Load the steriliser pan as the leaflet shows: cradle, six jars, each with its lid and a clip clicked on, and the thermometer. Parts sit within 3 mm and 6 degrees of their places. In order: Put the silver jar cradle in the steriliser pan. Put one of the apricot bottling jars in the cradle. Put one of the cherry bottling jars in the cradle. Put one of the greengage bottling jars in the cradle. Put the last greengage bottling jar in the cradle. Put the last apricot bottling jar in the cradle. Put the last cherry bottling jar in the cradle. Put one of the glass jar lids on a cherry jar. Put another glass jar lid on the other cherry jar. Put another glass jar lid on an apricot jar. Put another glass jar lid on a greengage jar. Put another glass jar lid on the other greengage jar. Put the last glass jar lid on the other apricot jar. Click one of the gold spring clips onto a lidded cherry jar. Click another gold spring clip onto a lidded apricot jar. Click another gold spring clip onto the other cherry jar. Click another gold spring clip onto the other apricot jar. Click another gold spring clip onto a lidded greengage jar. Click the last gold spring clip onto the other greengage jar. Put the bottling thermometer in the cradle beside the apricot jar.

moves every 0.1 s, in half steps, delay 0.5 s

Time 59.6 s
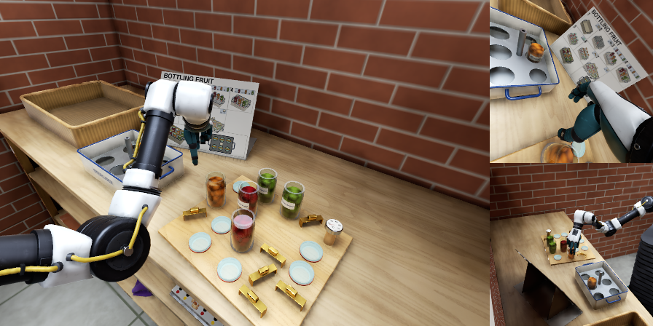C535 R472592393501600501481499598067t515506624i524588625m507588625r490540566l478539559e454583304

R574494449
R560500461
R538508472
R521514484
R505512491
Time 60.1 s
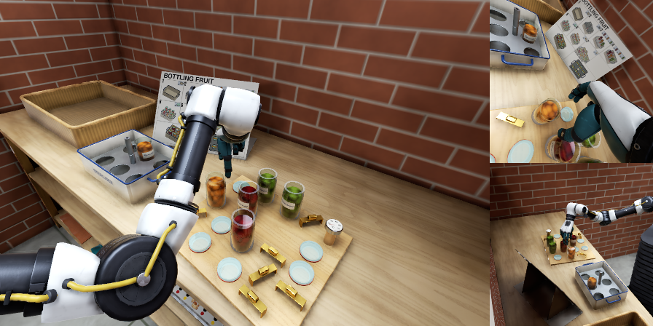C535 R494590379500600500481500598067t515506624i524588625m507588625r490540566l478539559e467574291

R501506496
R497500497
hold
R497496497
hold
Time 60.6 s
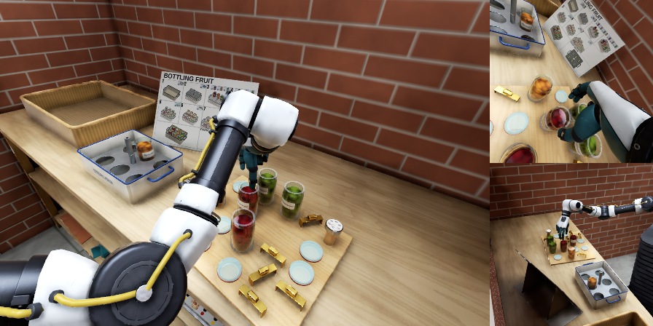C535 R508593371500600500481500598067t515506624i524588625m507588625r490540566l478539559e472568285

hold
R497504497t500504500i500498500m500498500
R496514499t500511500i500495500m500495500r500500498l501500499
R496530499t500505500i500497500m500498500r499500500l501500500
R496540499t500499500i500499500r500500501
R497538497i500501500r500500501l500500501
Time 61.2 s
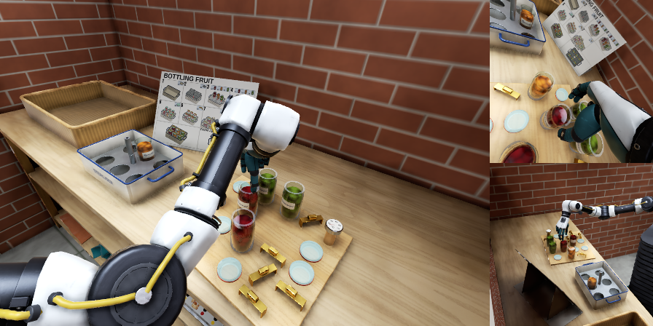C535 R508593370500600500481500598067t515506624i524588625m507588625r490540566l478539559e472568284

R497530497
R497520497
R497514497
hold
hold
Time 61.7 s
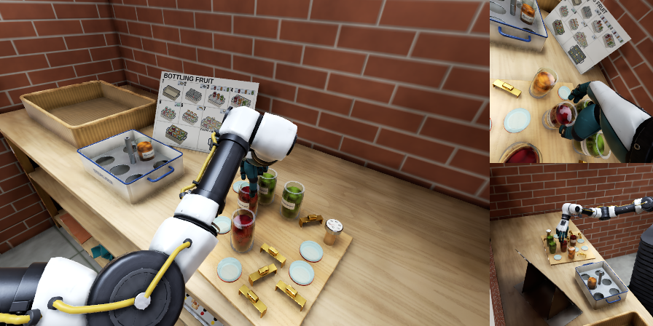C535 R508601371500600500481500598060t515510624i524585625m507585625r490540566l479539559e471571283

hold
Rt500505500i500495500m500495500
hold
Rt500505500i500495500m500495500
Rt500504500i500495500m500495500
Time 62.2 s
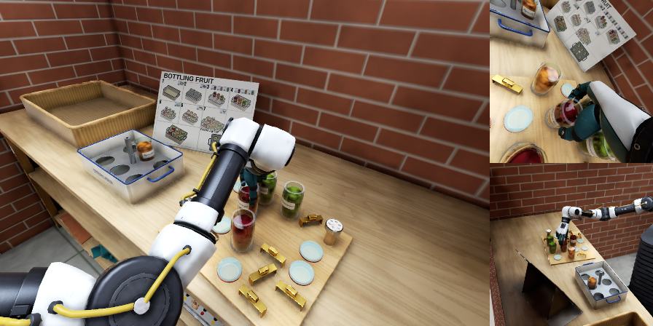C535 R508605370500600500481500598062t515509624i524585625m507585625r490540566l479539560e470572283

Rt500504500i500500501m500495500
Rt500501500i500499500m500499500
Rt500509499i500495499m500497499r500500499l500500499
Rt501518498i499490499m500492498r500500497l501500497
Rt502523495i499488498m499489497
Rt502522496r500500497
Rt502524495i499487498m500487497r500500497l501500497
hold
Rr500500497
Rr500500497l500500498
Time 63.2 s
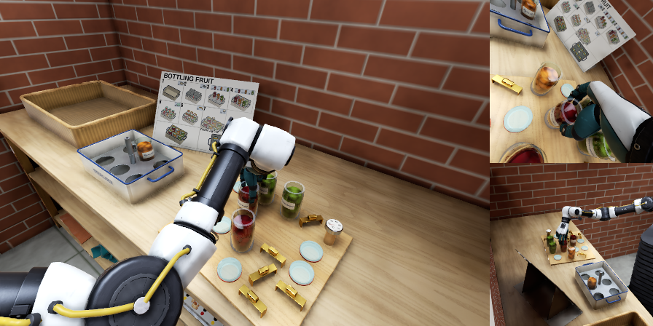C535 R508605370500600500481500598049t515515624i524579625m506579625r490540563l479539557e470572283

hold
hold
R496486499m499488497r500501498l500501498
R496472499
R493442502
R486418503r499501499l500501499
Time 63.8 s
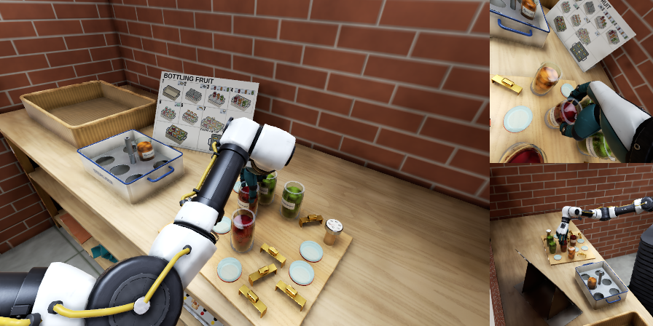C535 R508605371500600500481500598048t515515624i524579625m507578625r491540559l479539553e470572283

R478396509
R472392512
R466402518t501523495r500502499l500501500
R458424523
R441452532
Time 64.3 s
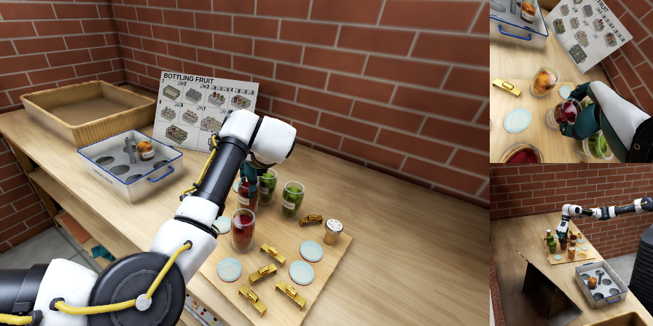C535 R507596371500600500481500598048t515515624i524579625m506578625r490541557l479540551e471570284

R423474545
R409490554
R401492560
R396494561
R396494561
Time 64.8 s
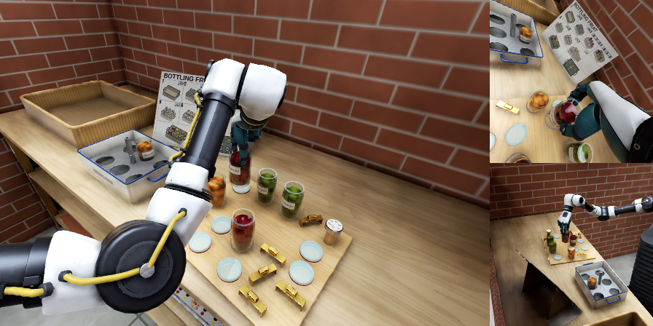C535 R498577377500600500481500598048t515515624i524579625m506578625r490543556l478542551e468567294

R396496561
R398494560
R396496561
R399496561
R399496561
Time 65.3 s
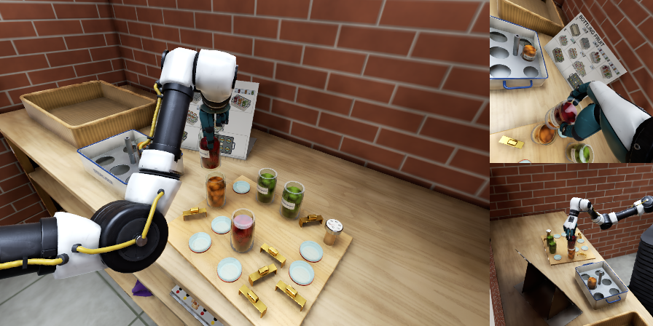C535 R475576392500600500481500598048t515515624i524579625m506578625r490543556l478542551e454575311

R396494561
R396496561
R398494560
R399496561
R399494561
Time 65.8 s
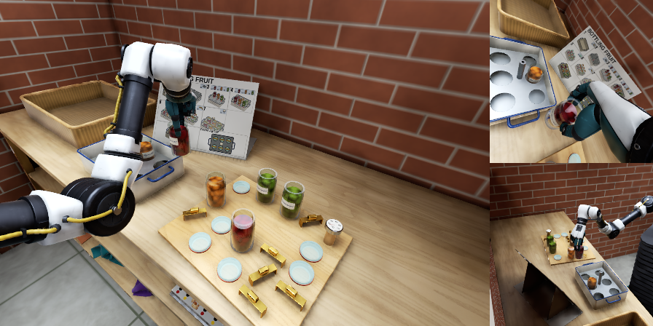C535 R451577408500600500481500598048t515515624i524579625m506578625r490543556l478542551e432577328

R398496560
R398496560
R403496557
R409494554
R424494544
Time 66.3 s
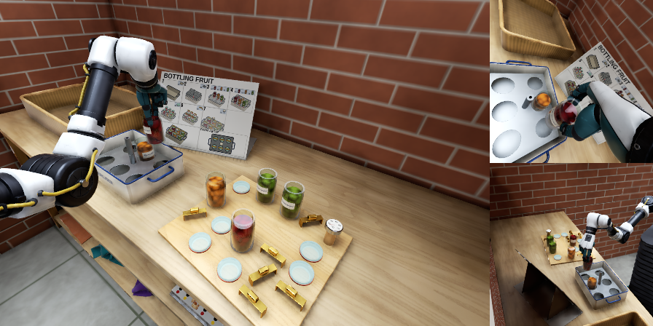C535 R426577424500600500481500598048t515515624i524579625m506578625r490543556l478542551e410571338

R438496535
R459498522
R473500513
hold
hold
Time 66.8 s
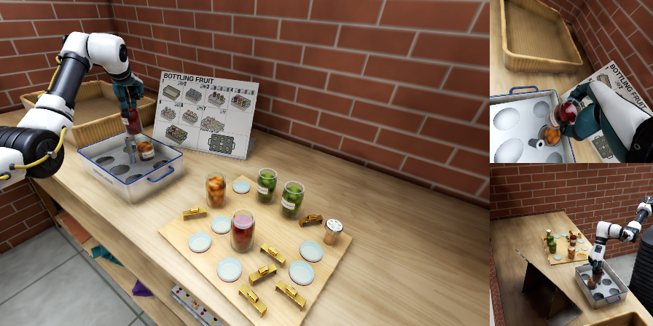C535 R404577438500600499480500598048t515515624i524579625m506578625r490543556l478542551e395560344

hold
hold
hold
R497504497
R497516497
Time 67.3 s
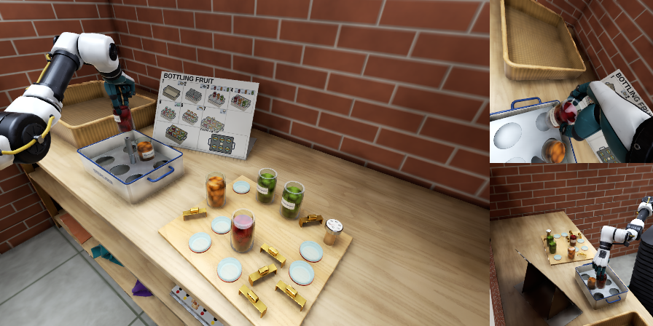C535 R398578442500600500481500598048t515515624i524579625m506578625r490543556l478542551e393555345

R499538496500500503500
R499556496
R500572497500500503500
R499576496500500503500
R499568496
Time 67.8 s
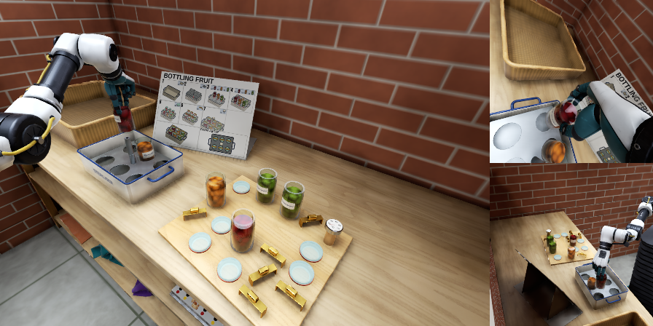C535 R398579442500600500481500598048t515515624i524579625m506578625r490543556l478542551e393556344

R499554496
R499536499
R499526496
R497514497
R499510496
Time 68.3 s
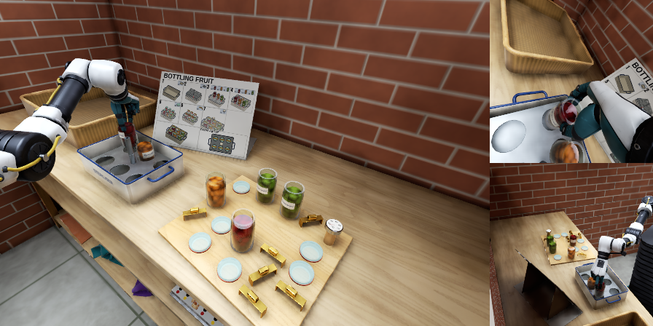C535 R398598442497600500481500598048t515515624i524579625m506578625r490543556l478542551e393566342

hold
R497498497
hold
R497494497
hold
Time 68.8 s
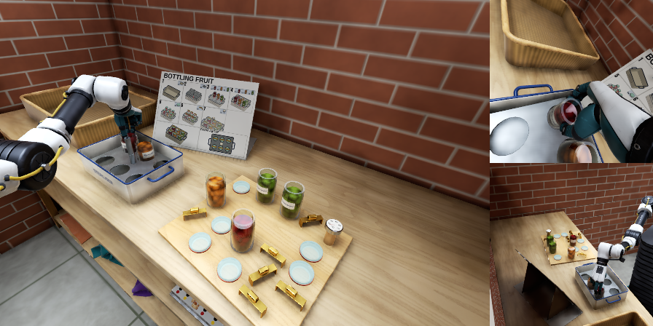C535 R398605442497600500481499598048t515515624i524579625m506578625r490543556l478542551e393568341

R499496496t500512499i499493500m501494499
Rt501500500i500499500m500499500
Rt500498500i500502500m500502500
Rt500496500i500505500m499504500
Rm500504500
Ri500502500m500502500
R499498499r500499502l500499501
Rr500498506l500499503
Rr500499505l501497504
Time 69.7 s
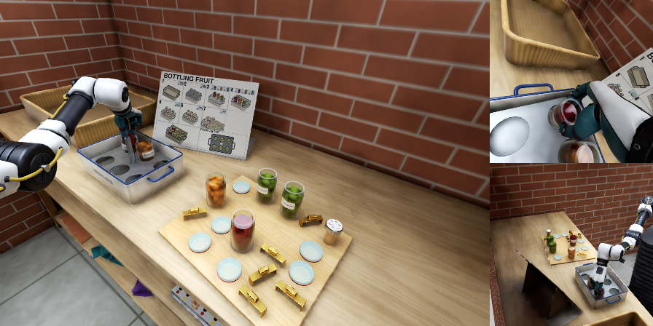C535 R398606442497600500481499598051t515513624i524580625m506579625r490543556l478542551e393569341

Rr500499503l501498505
Rr500500502l500500503
Rr500500502l500500503
Rr500500502l500500503
R497494497t500499500i500501500m500502500r500500502
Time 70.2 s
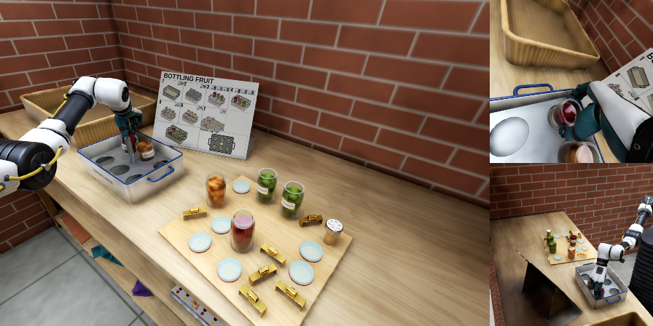C535 R398605442497600500481499598057t515510625i524583625m506582625r490541560l478540554e393568341

R497486497r500500502
R499472496t500495500i500505500m500506500r500500502
R506452494
R515440490500502500500r500499501
R542444479500504500500
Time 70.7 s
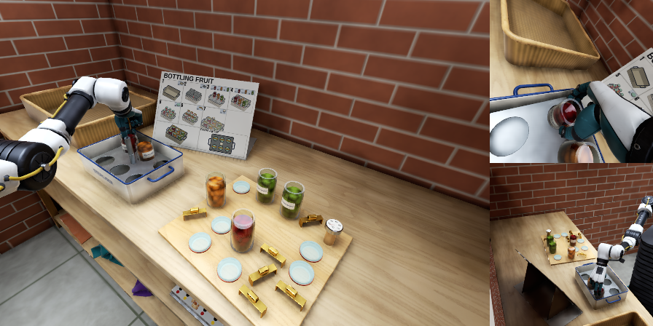C535 R398606442497600500481500598058t515510625i524583625m506583625r490541563l478539559e393568341

R566458469500506500500
R588474457500508500500
R600484451499510499500
R607490450499512499500
R605492451499512499500
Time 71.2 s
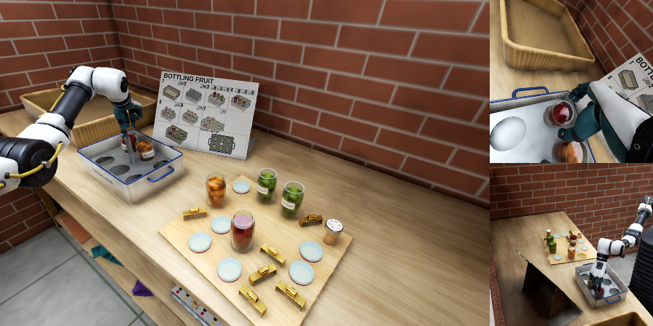C535 R402596440497600500482499598068t515506625i524588625m506588625r490540566l478539559e395567341

R605494451500510500500
R604494453500510500500
R605494451500510497500
R605492451500512497500
R605492451499512499500
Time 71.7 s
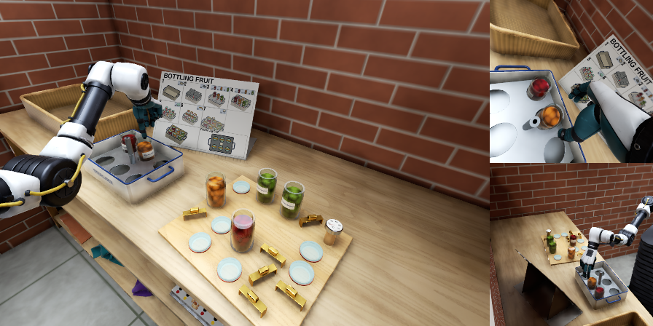C535 R426592429498600500491500600068t515505625i524588625m506589625r490540566l478539559e408576336

R607492450500512500500
R605494451500510500500
R607494450500510500500
R605492451500510500500
R605492451499512499500
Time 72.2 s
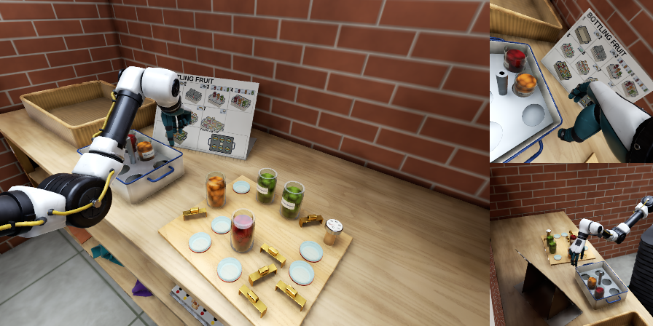C535 R453591417499600500500500600068t515505625i524588625m506589625r490540566l478539559e426580329

R605494451499512499500
R605492451501512499500
R605492451501510499500
R605492451500510497500
R602492451499510499500
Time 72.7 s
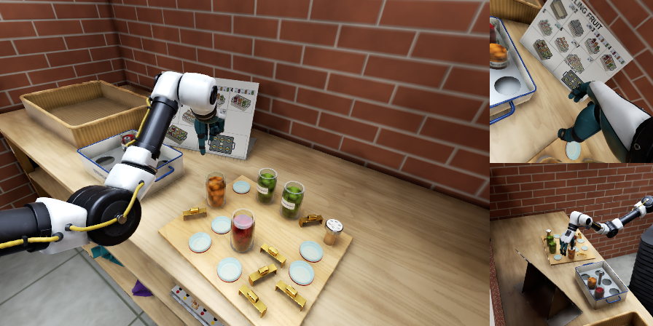C535 R479591406499600500509500600068t515505625i524588625m506589625r490540566l478539559e444578320

R598492453501510499500
R584496459501510499500
R569502466500508497500
R543510478
R521514487500502500500
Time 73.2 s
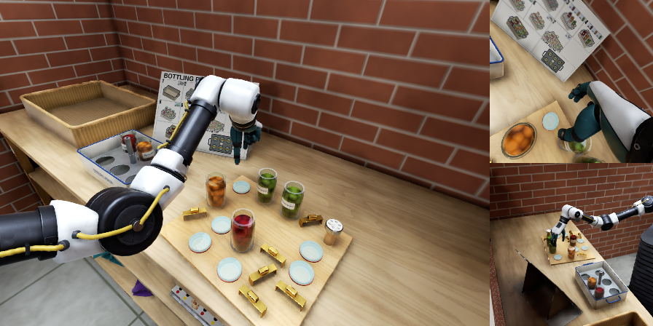C535 R506590394500600500518500598068t515505625i524588625m506589625r490540566l478539559e456570312

R507512493500502500500
R501506496
hold
hold
R496496496
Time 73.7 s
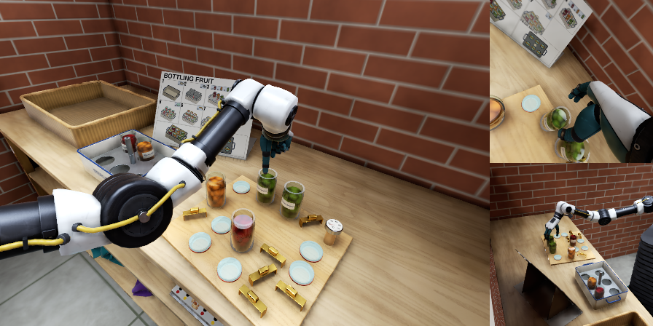C535 R521592387500600500523500597068t515505625i524588625m506589625r490540566l478539559e460563311

hold
hold
R496504496t500503500i500499500m500499500
R494514497t501510500i499495500m500495500r500500499l501500499
R494530497t500504500i500498500m500498500r499500500l501500500
R494538497t501512499i499493500m500493499r500500498l500500498
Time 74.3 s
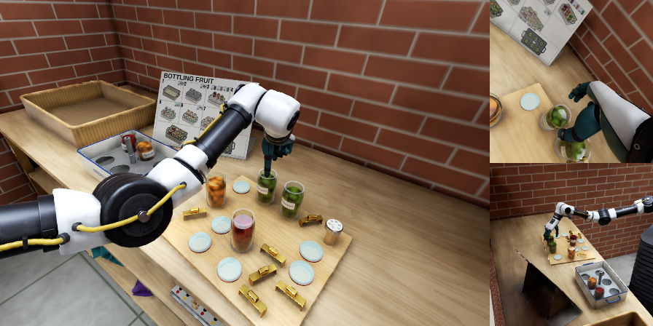C535 R522594387500600500524500597068t515505625i524588625m506589625r490540566l478539559e460564311

R496538496t500496500i500501500m501500500r500500501l500500501
R496528496i500501500
R497520497t499493500
R497514497m500501500
Rt500499500
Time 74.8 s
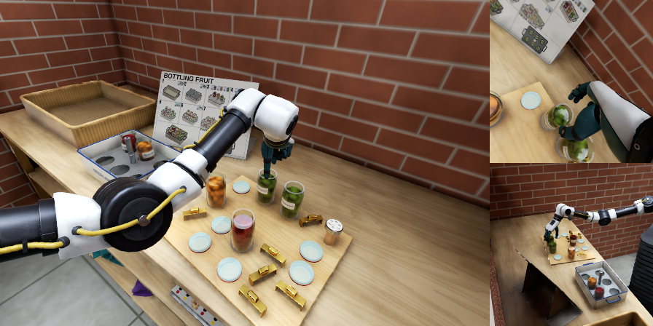C535 R522598387500600500524500597058t515512625i524585625m506585625r490540565l479539559e460566310

hold
Rt500501500
Rt500505500i500495500m500495500
hold
Rt500505500m500495500
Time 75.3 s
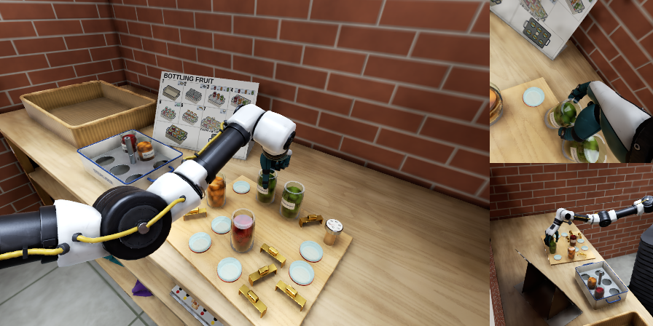C535 R522605387500600500524500597062t515508624i523585625m507585625r490540566l479539560e460568309

Rt500504500i500495500m500495500
Rt500504500i501500500m500495500
Rt500503500i500498500m500498500
R496496496t501512499i499495500m500495499r500500498l500500498
Rt501521497i499490499m499491498r500500497l501500497
Rt501523496i499489498m499489497
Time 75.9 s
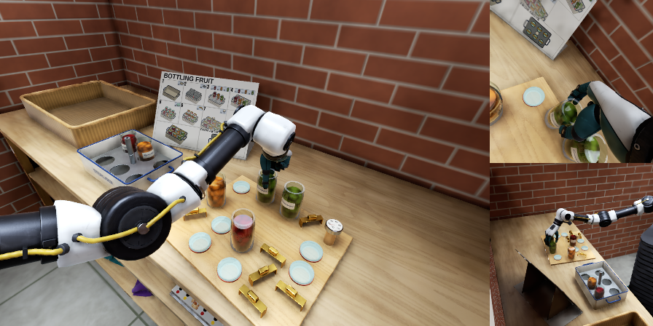C535 R522605387500600500524500597052t515512625i524580626m507579626r490540566l479539560e460568309

Rt502524496i499487498m500487497r500500497l501501497
Rt502524495i499487498m500487497r500500497
Rl500500498
Rr500500497l500500498
hold
Rr500501497l500501498
hold
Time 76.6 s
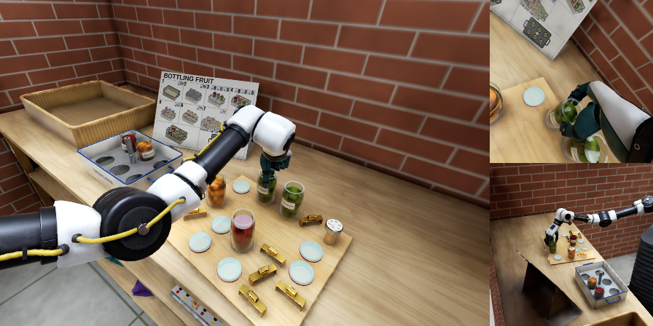C535 R522605387500600500524500597049t515515625i524579625m506578625r490540562l479540556e460568309

R494496497
Rr500501498l500501498
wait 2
R493486496i499487498r499501499
R491474497
R483452500501498499500
R466436506501496499500
R438430515500492500500
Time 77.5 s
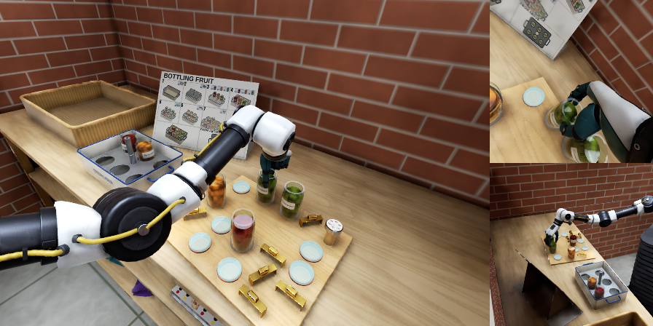C535 R522605387500600500524500597049t515515624i524579625m506578625r490541556l478541551e460568309

R416434524500488500500
R403436529500486500500
R402440530500486500500
R407444527500488500500
R413450527500488500500
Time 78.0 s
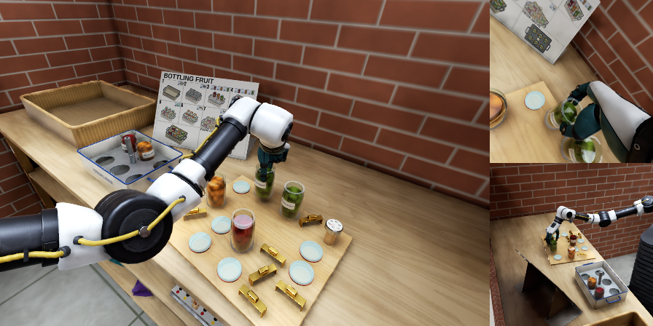C535 R517597388500600500522500598048t515515624i524579625m506578625r490542556l478541551e460569308

R420460523499488501500
R418470524500488503500
R409484526500488500500
R396490530500486500500
R389492535500484500500
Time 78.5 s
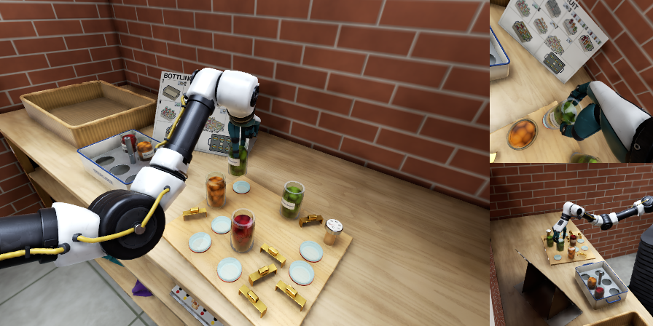C535 R495583395501600500511500599048t515515624i524579625m506578625r490542556l478541551e453573314

R385490536500484500500
R386490535500484500500
R387492533500484500500
R395490532501484501500
R400492532501486501500
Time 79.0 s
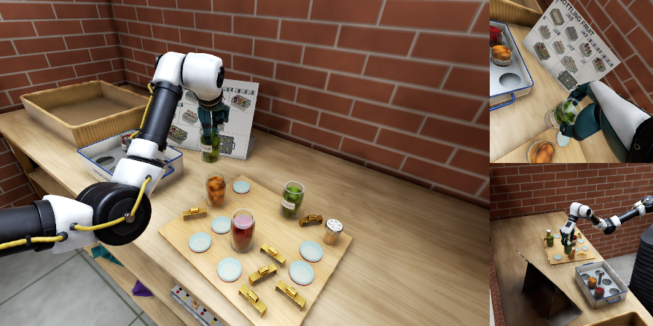C535 R476579402501600500502500600048t515515624i524579625m506578625r490542556l478541551e445575320

R417492526500488500500
R431492520500490500500
R454492511500494500500
R470494508500496500500
R487496502
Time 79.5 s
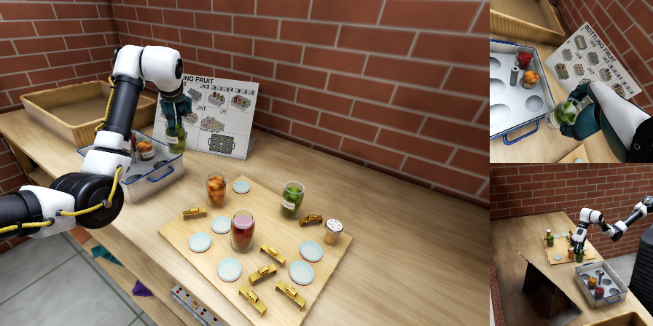C535 R446578412500600500487500599048t515515624i524579625m506578625r490542556l478541551e425578331

hold
R497494497
hold
hold
hold
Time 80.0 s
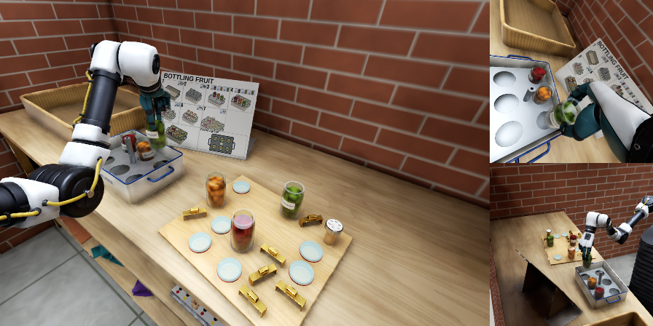C535 R434578416500600500481500598048t515515624i524579625m506578625r490542556l478541551e417577334

hold
R499494499
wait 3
R499502499
R499514499
R500538497501500501500
R500558497
